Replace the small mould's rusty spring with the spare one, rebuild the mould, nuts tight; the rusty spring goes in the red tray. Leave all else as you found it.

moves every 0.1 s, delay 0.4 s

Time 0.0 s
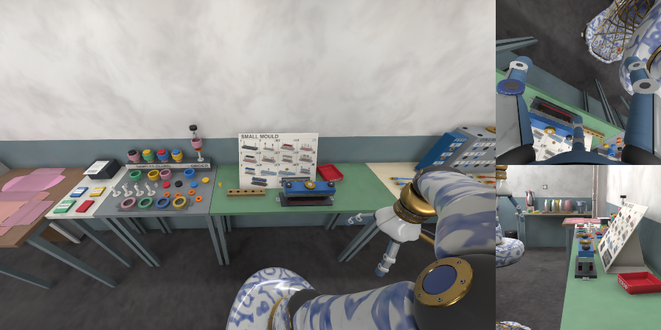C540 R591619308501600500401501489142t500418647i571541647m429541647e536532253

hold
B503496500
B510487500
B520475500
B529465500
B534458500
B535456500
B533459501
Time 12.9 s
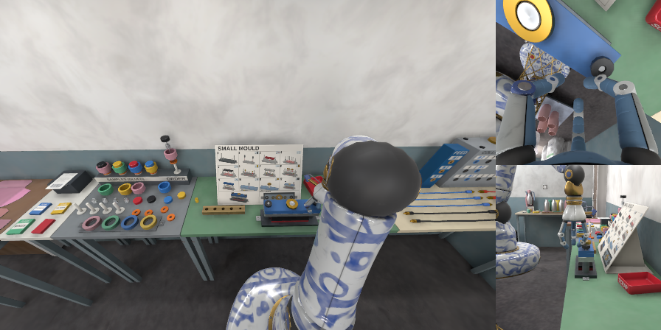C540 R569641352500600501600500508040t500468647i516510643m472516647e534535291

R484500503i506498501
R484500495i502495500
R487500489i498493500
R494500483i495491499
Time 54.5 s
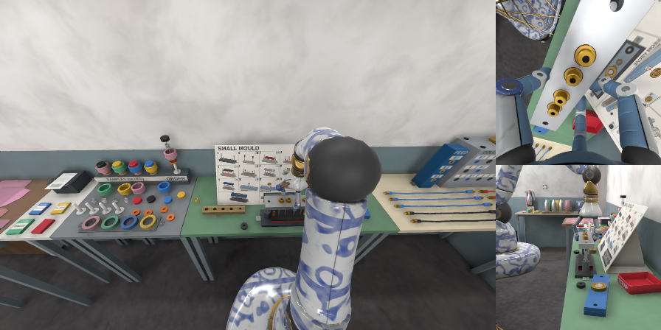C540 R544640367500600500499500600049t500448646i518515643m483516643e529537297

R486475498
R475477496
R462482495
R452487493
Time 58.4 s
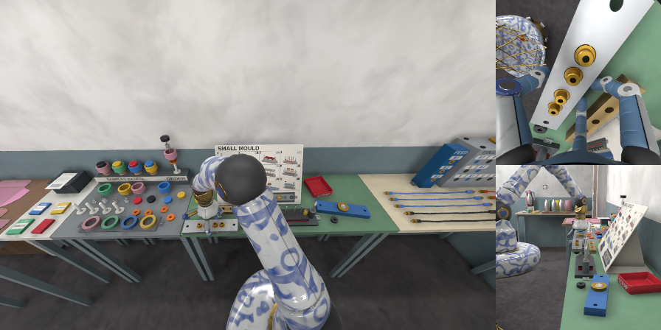C540 R454668355500600500499500600056t500445646i520517644m481518644e493552307

R500484500t500504501
R500489500t500505500
Rt500505500
Rt500505500
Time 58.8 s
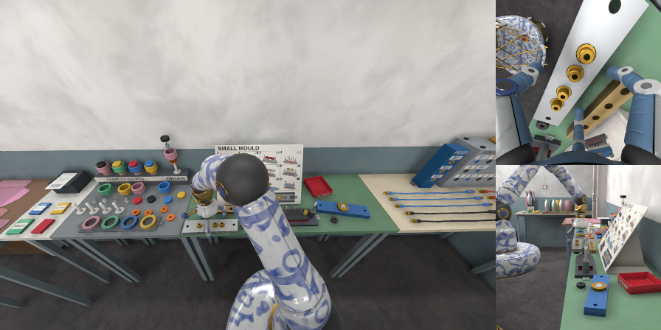C540 R454665355500600500499500600104t500434646i549529646m451529646e494550306

Rt500504500
R501499500t500502500i497498500m502499500
R504495501500501500500t500506500i492496500m507496500
R509489501t500511500i489494500m510494500
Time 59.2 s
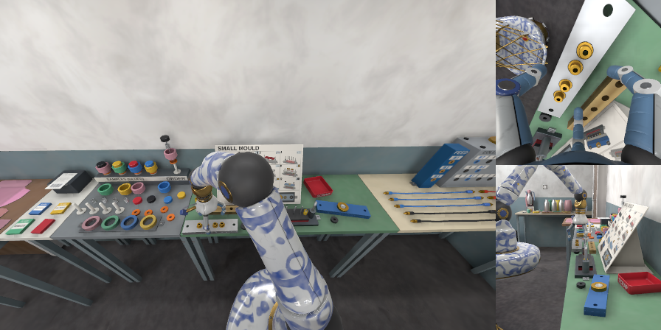C540 R454660355500600500499500600099t500440647i549528646m451528647e495549304

R520481502500502500500t500510500i489494500m510494500
R533475504500503500500t500508500i490494500m510494500
R546472505500503500500t500510500i490494500m510494500
R553472506500502500500t500512500i490494500m511494500
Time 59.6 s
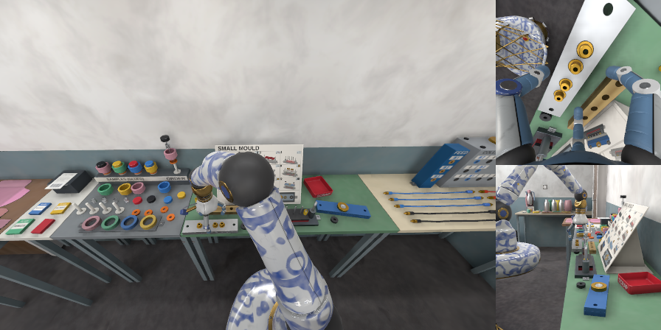C540 R455660355500600500499500600092t500445647i546527646m453527647e496548304

R556472507500502500500t500512500i490494500m511494500
R557474507499503499500t500511500i496497500m505497500
R558476507499503499500t500506500i496498500m504497500
R558477508500502499500t500503499i496498499m505497499
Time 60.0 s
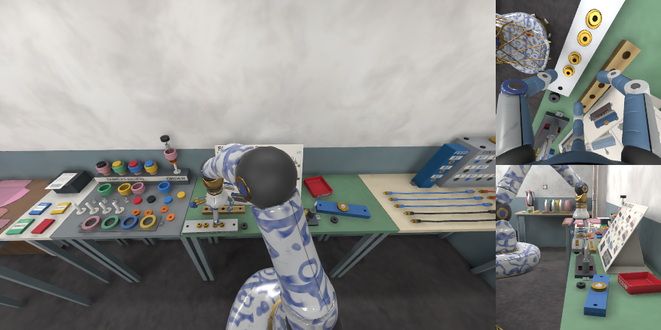C540 R468650356500600500503500600064t500457647i533519647m466520647e505542299

R559479507500503499500t500508497i488493496m513492495
R558482507499503499500t500501500i500499500m501500500
R553488507499502499500i503501501m497502501
R545494506500502499500i505503502
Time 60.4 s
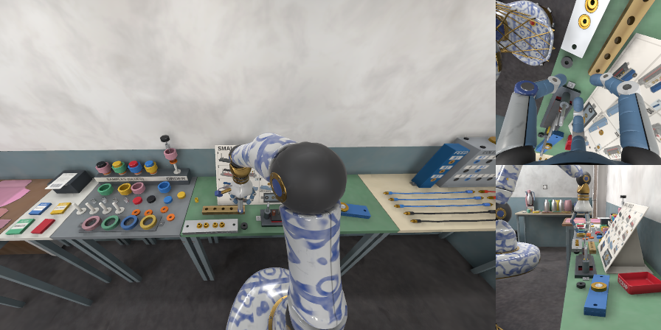C540 R492639359499600500506500600042t500471647i525514647m475515647e517536292

R530501504500502499500
R516505502500502499500
R505505501
R501503500
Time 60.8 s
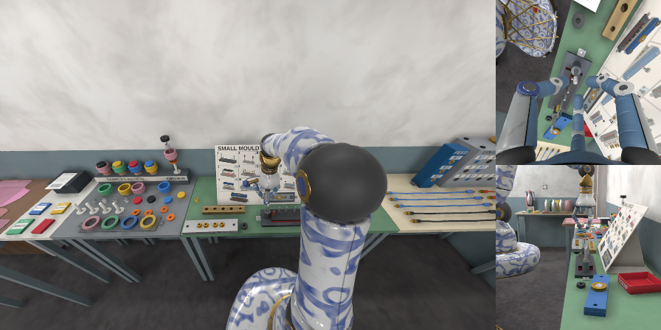C540 R517631362499600500510500600033t500474646i521512646m480512646e524534288

R500501500500500500500
hold
hold
hold
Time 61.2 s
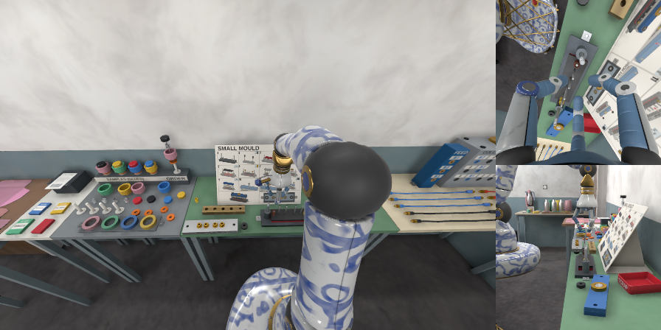C540 R526632363500600500512500599037t500473647i523513646m477513646e525534289

hold
R500507500
R500515500
R500522500
R500525500
R500527500
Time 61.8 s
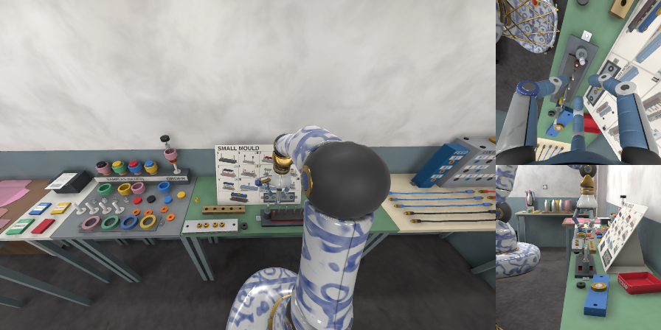C540 R526632363500600500512500599037t500473647i523513646m477513646e525534289

R500527500
R500527499
R500526499
R500522500
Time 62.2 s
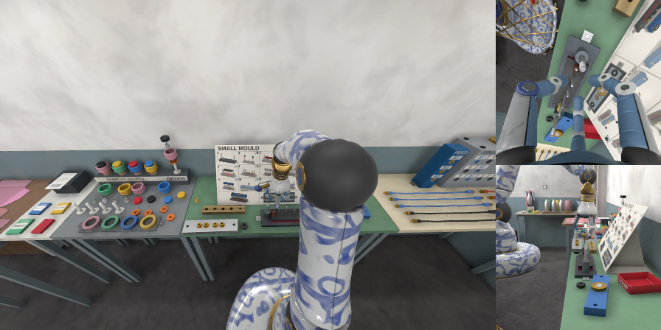C540 R526641363500600500512500599037t500473647i523513646m477513646e524536294

R500516500
R500508500
hold
hold
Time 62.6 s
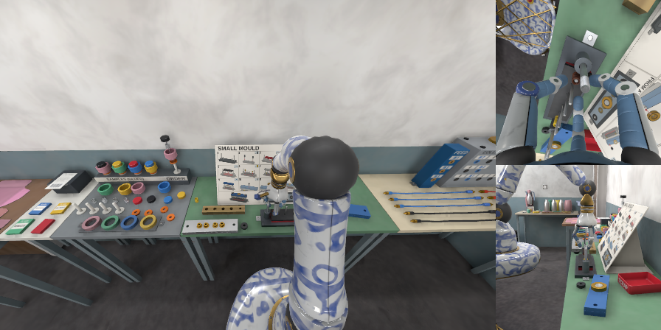C540 R526653363500600500512500599037t500473647i523513646m477513646e523539300

hold
R500500500t500505500i496498500m504498500
R500501501
Rt500505500i496498500m504498500
Rt500505500i496497500m504497500
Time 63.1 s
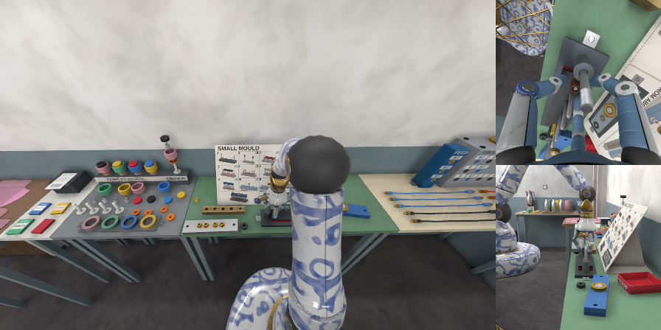C540 R526657363500600500512500599037t500473647i523513646m477513646e523540303

Rt500505500i496497500m504497500
Rt500501500i496497500m504497500
Rt500499500i495498500m504498500
Ri495498500m505498500
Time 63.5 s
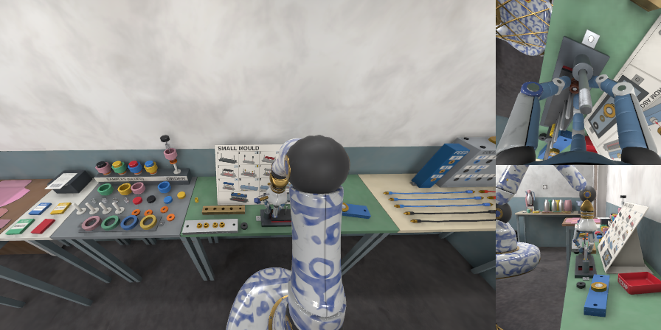C540 R526658363500600500512500599028t500479647i519511647m481511647e523540303

Ri495498500m505498500
Ri495497500m505497500
Ri495497500m505497500
Ri495497500m505497500
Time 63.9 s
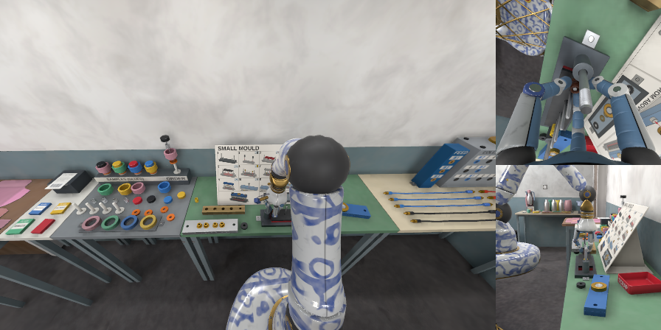C540 R526658363500600500512500599020t500479647i514508647m486508647e523540303

Rt500504498i497498498m502499498
Rt500508497i494496496m506497496
Rt500511496i490494493m510494493
Rt500510496
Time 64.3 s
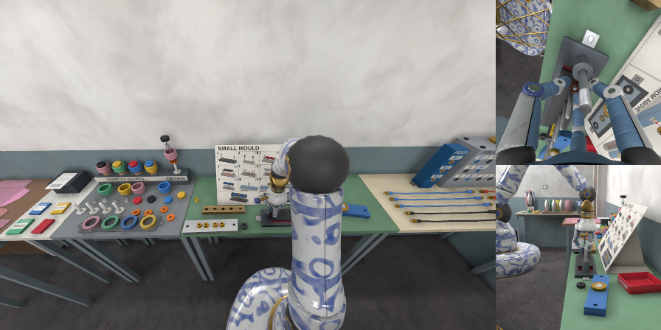C540 R526658363500600500512500599013t500479647i509506648m490506647e523540303

Ri490493493m510493494
Ri491493494m509493494
Rt500508497i493494496m507494496
Rt500507497i495495496m505495496
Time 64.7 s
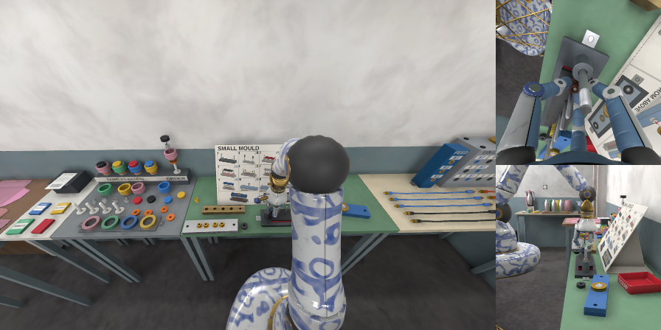C540 R526658363500600500512500599010t500480647i508506646m492506646e523540303

R500499500
R500493500i495494496
R500486500m505494497
R501477500
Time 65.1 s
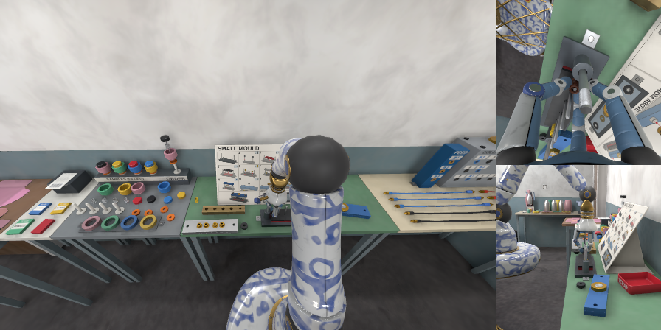C540 R526658363500600500512500599010t500480647i507505646m492505646e523540303

R501470500
R500466500
R500465500t500509497i493494496m506494496
R501467501t500510496i492494495m507493495
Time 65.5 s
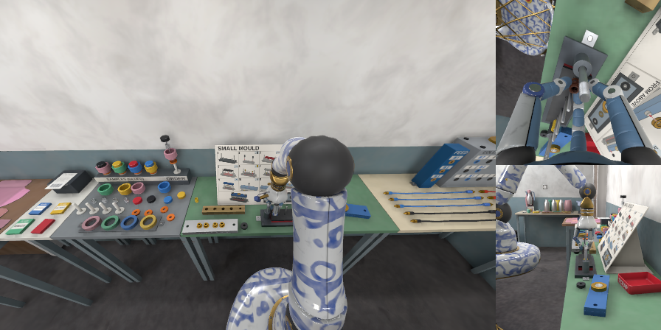C540 R526654363500600500512500599010t500480647i508505646m492505646e523539301

R505472501i491493495m508493495
R515481504
R528489509t500509496i494494496m506494496
R541500515t500508497i496495497m504495497
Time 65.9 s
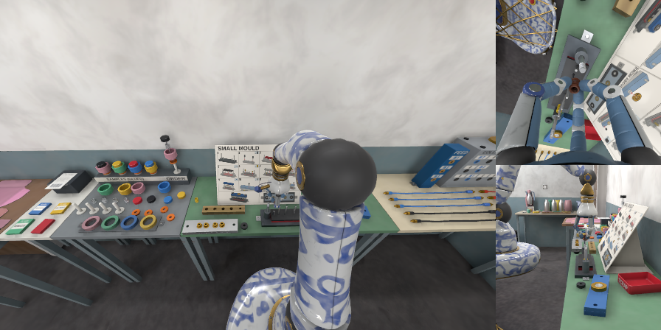C540 R526639363500600500512500599010t500480647i508505646m492505646e525536293

R550508519
R554513523
R554516526t500509496i494494496m506494496
R552518528t500510496i493493495m507493496
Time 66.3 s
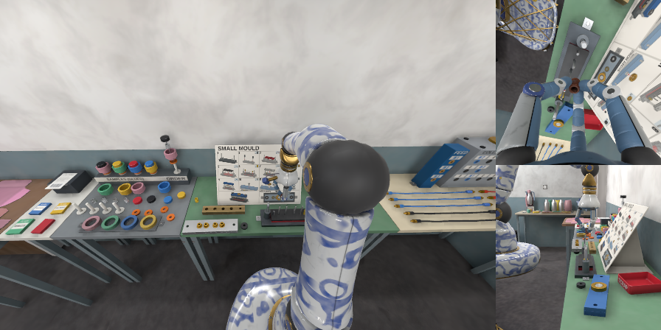C540 R535632366500600500512500599010t500480647i508505646m492505646e527535291

R550519530501500500500t500511495i492492494m508492495
R549520532
R548520534m507492495
R546521536i492493495
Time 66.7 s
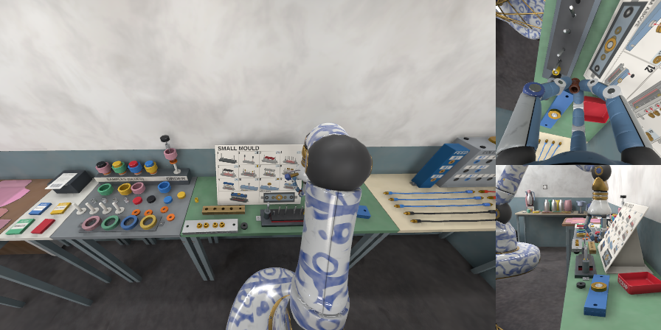C540 R558638376500600499512501599010t500480647i508505646m492505646e532540304

R544521537
R539520534
R532517529
R522512521
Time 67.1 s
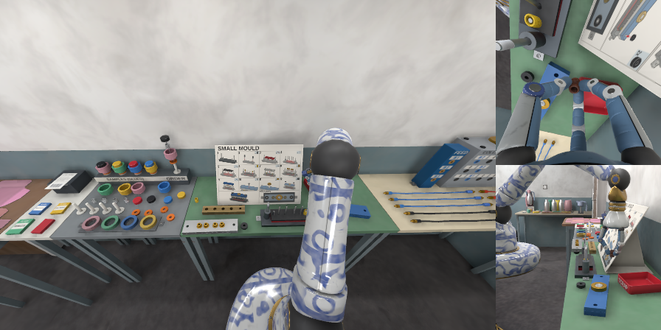C540 R579646390499600499512501599010t500480647i508505646m492505646e542553321

R512507513
R505504506t500509496i494494496m505493496
Rt500508496i496495497m503494497
R500501501
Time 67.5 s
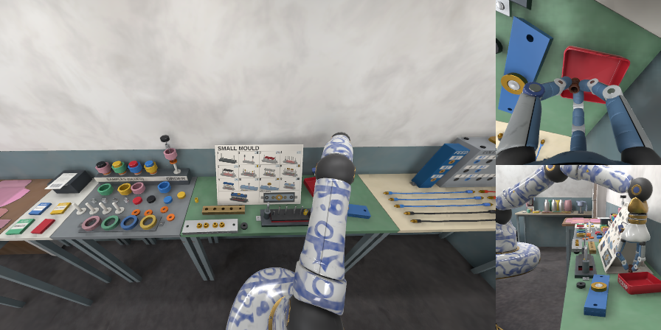C540 R595654403499600499512501599010t500480647i508505646m492505646e554572333

hold
Rt500509496
hold
hold
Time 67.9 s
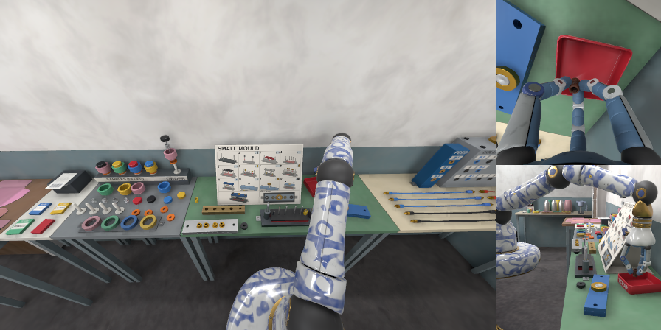C540 R597656405500600500512500599010t500479647i508505646m492504646e557578336

R499505500500501500500
R500511500
R500516500
R500518500
R500517500
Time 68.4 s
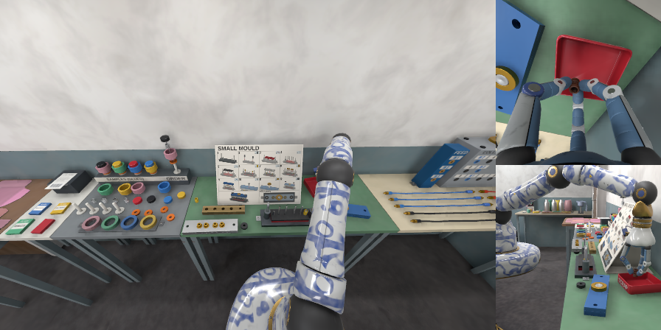C540 R597656405500600500512500599011t500480646i508505646m491504646e557578336

R500513500
R500507499
Ri497495498
hold
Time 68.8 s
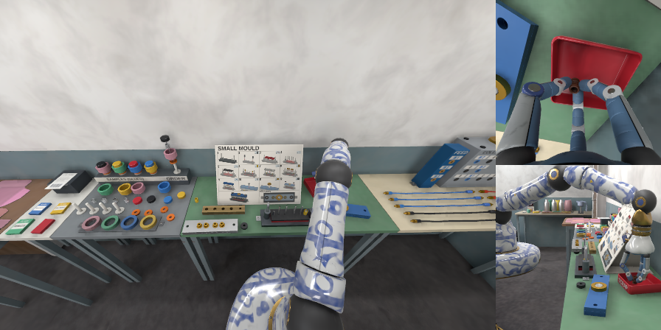C540 R597663405500600500513500599011t500480646i508505646m491504646e557580337

hold
R500500500t500504499i498497499m502497499
R500501500t500499500i499500500m500499500
Ri500501500m499500500
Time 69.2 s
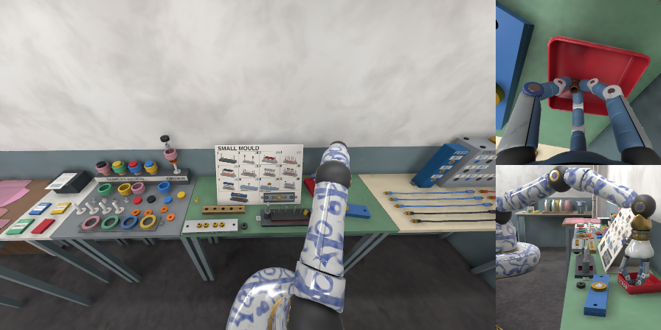C540 R597666405500600500513500599011t500480646i508505646m491504646e557581337

Rt500499500i501501500m498501500
Rt500498500i503501500m498501500
Rt500497500m497502500
Rt500492500i511506500m489507500
Ri512507500m488507500
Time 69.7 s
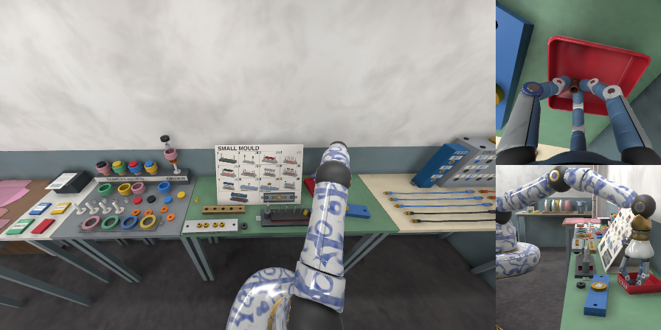C540 R597666405500600500513500599013t500478647i509505647m491505647e557581337

Rt500497500
Rm493504500
Rt500501500
Rt500502500
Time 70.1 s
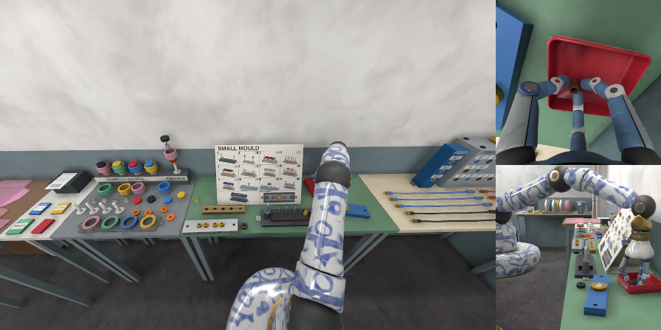C540 R597666405500600500513500599022t500474647i513507647m486508646e557581337

Rt500503500m500500501
hold
Rm501500500
R500498500
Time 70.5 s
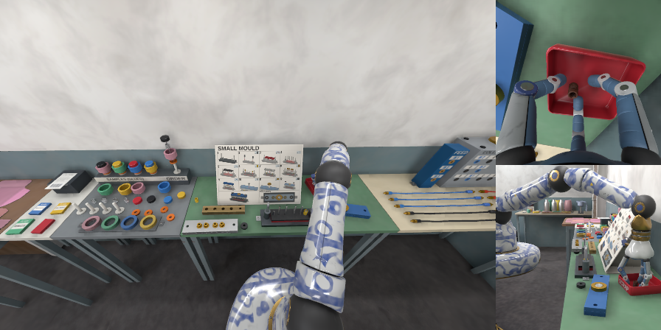C540 R597666405500600500513500599039t500471647i522513647m477513646e557581337

R500492500
R499482500
R498469499
R494458495
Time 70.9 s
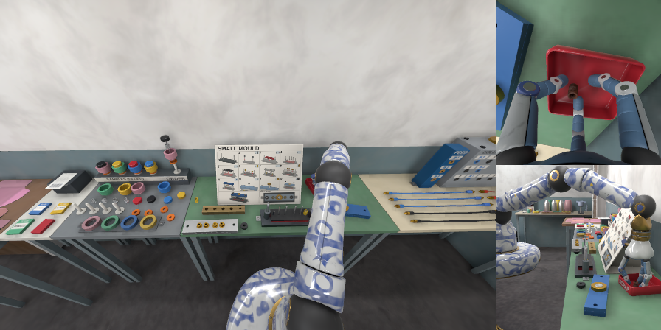C540 R597666405500600500513500599037t500474647i523513647m477514647e557581337

R485451487
R475450480
R464456473e469453473
R457464468
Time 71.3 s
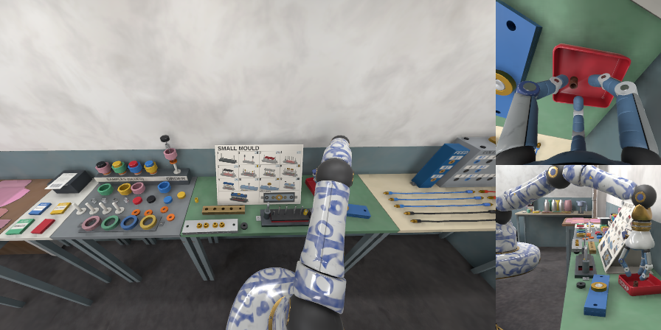C540 R596656405500600500513500599037t500474647i523513647m477514647e557578336

R452473466
R448480466
R445485468
R443489470
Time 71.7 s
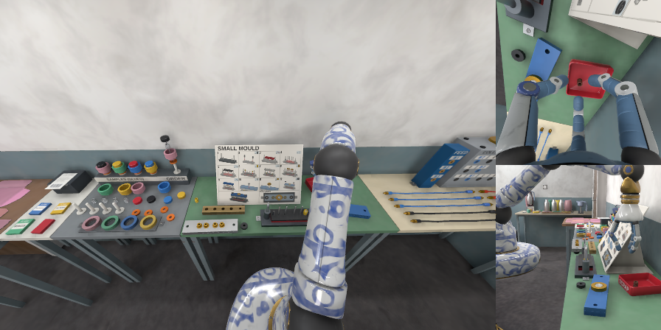C540 R584637396500600501513499599037t500474647i523513647m477514647e547560327

R442494471
R441498474
R439500477499499500500
R438502480
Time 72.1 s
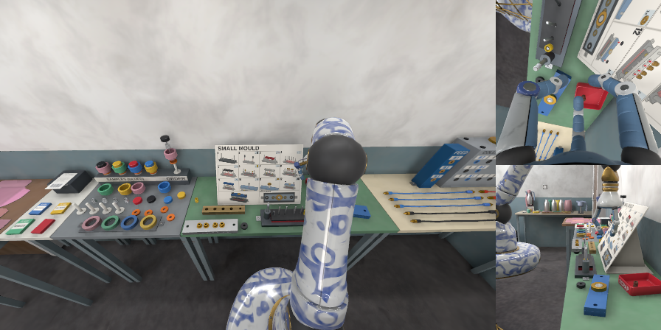C540 R562628382500600501513499599037t500474647i523513647m477514647e535544310

R437504484
R437506488
R437509491
R437510494
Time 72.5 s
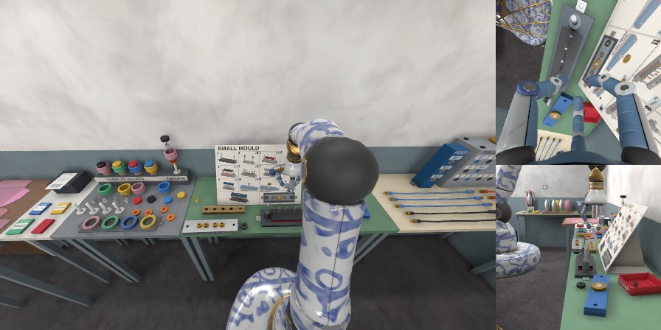C540 R536627371501600501512499599037t500474647i523513647m477514647e527537296

R438511498
R438513503
R438514507
R439515510
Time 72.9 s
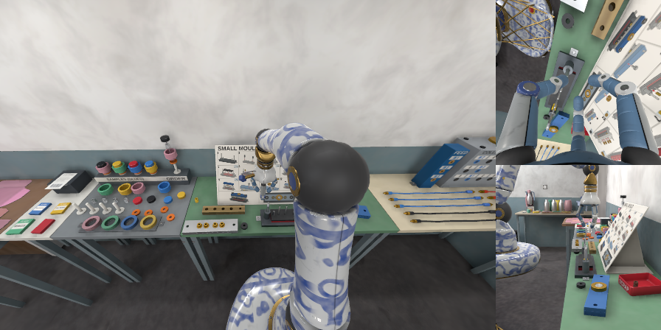C540 R508630367501600500512500599037t500474647i523513647m477514647e521536292

R440516513
R440517516
R441518519
R443520522
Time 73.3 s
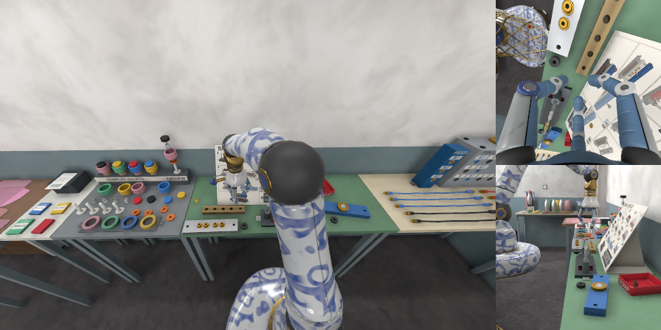C540 R481636368501600500512500599037t500474647i523513647m477514647e512540298

R445522525
R447522526
R454522525
R464520522
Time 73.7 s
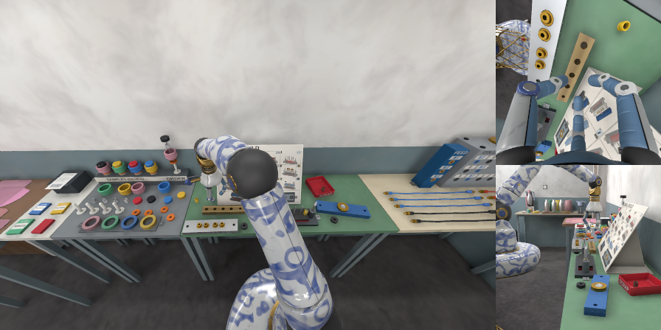C540 R455644375501600499512501599037t500474647i523513647m477514647e498551309

R477516516
R488511509
R496505504
R500502502
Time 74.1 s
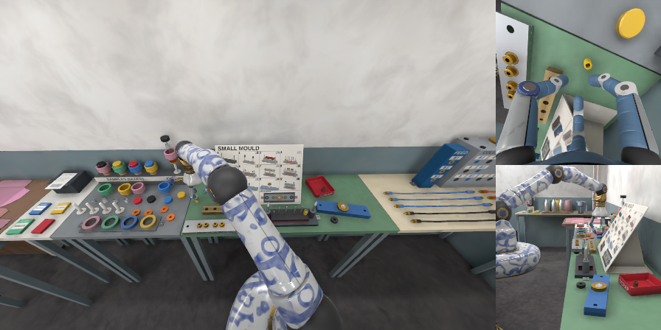C540 R434653385501600499512501599037t500474647i523513647m477514647e484571321

hold
hold
R500500500
hold
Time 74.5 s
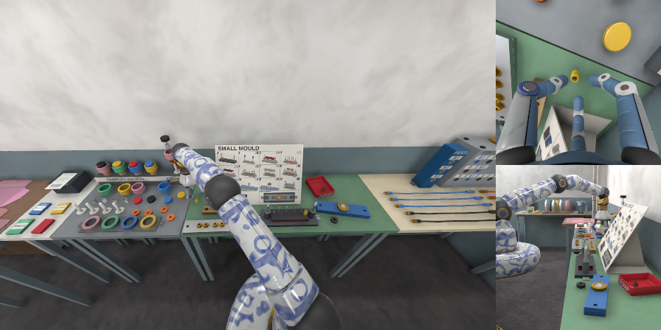C540 R429657388500600500512500599037t500474647i523513647m477514647e479583325

hold
R501507498
R501514496
R501517497
R501516499
R500513500
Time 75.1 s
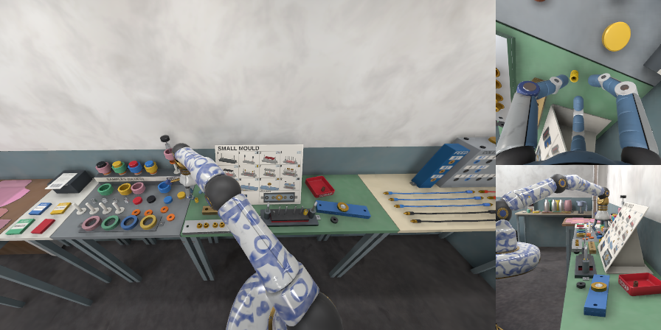C540 R429657388500600500512500599037t500474647i523513647m477514647e479583325

R500508500
R500504500
hold
hold
